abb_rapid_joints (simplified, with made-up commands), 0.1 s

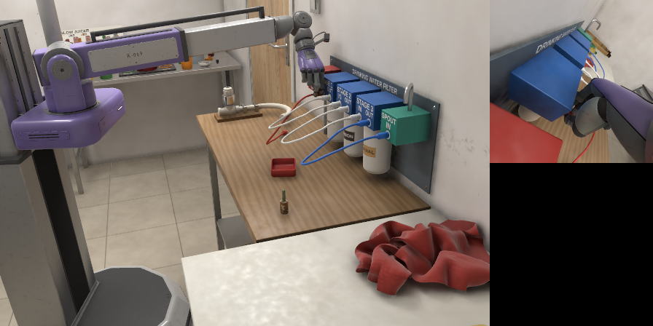R joints -22 92 272 -37 -95 96, 792 180 994, 4 1 -100, 24 -97 0, 6, tips 14 40 121, 23 61 123, 5 60 124, -8 29 64, -17 31 57. Torso joints 660. Base. Camera 684 -1296 1415, -9 91 -41, 100 7 -6
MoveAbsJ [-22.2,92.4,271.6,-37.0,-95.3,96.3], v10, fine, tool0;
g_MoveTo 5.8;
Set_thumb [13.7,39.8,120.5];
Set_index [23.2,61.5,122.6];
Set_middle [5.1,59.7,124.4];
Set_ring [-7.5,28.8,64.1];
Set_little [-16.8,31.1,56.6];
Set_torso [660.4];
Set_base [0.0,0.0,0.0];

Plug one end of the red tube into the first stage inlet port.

MoveAbsJ [-22.4,92.3,277.4,-36.8,-94.4,96.4], v300, fine, tool0;
g_MoveTo 0.0;
Set_thumb [25.1,86.7,82.0];
Set_index [18.0,28.6,107.5];
Set_middle [3.8,26.4,102.5];
Set_ring [-8.1,29.3,62.6];
Set_little [-16.1,31.2,57.0];
Set_base [-0.1,0.1,0.0];
